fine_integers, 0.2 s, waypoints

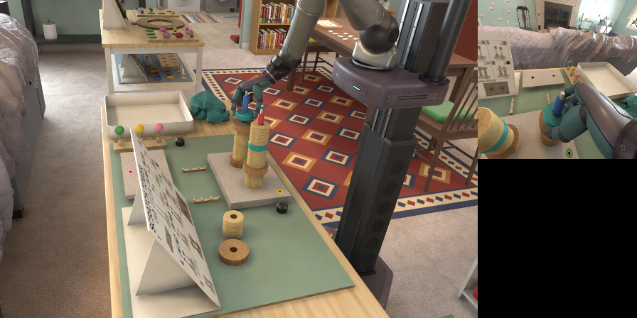R 455 -66 231, 24 40 -88, 85 -53 0, 35, tips 15 12 124, 15 79 125, 7 45 63, -10 43 56, -22 42 51. Base. Camera 881 1063 773, -30 -81 -51, -95 31 8
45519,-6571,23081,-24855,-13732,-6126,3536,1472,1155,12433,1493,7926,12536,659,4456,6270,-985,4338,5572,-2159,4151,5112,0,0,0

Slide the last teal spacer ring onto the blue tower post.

45419,-6588,21611,-24864,-13715,-6140,2022,1516,2565,12259,1612,6545,12350,659,4458,6261,-997,4365,5544,-2119,4155,5128,-8,0,0
